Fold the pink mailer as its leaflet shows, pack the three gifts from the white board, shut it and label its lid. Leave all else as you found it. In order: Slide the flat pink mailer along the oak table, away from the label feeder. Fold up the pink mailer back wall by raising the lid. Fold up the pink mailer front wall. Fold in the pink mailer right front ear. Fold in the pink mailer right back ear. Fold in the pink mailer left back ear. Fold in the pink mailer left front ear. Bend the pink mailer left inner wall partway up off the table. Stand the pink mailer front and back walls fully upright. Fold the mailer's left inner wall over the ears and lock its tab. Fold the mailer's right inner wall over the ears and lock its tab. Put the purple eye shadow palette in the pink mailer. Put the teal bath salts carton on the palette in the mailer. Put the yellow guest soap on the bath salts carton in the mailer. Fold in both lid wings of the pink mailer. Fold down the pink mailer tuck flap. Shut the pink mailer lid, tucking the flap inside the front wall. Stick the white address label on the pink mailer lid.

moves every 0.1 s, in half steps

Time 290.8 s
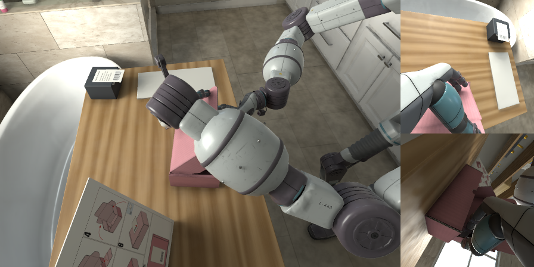C554 R501658380403507524475496403000t520543653i531560653m506564652e605649496 L489638372551551569569428502108t521507653i530379655m505378655e577629286

L496504508499500486500t501508498i500493499m500490499e484478507
Rt500522492 Lt500510496i500490496m500487497e494490502
Rt501524491i498489495m501496497 L500502500i500491496m500487496
Rt500520493i498492496m501497498 Lm500490496
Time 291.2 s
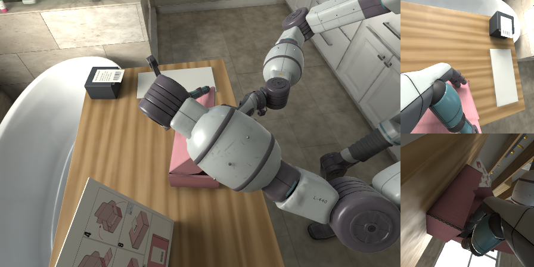C554 R501658380403507525475496403000t520543653i531560653m506564652e605649496 L488639373554548569565424503119t521517650i530368652m506365652e575626287

Rt501520493i499491496 Lt502502499i500497499m500498499
Lm500503501
Ri500490496m500496498 L498502500500506500500e496490498
L496506500500516500500t500501500e486476505
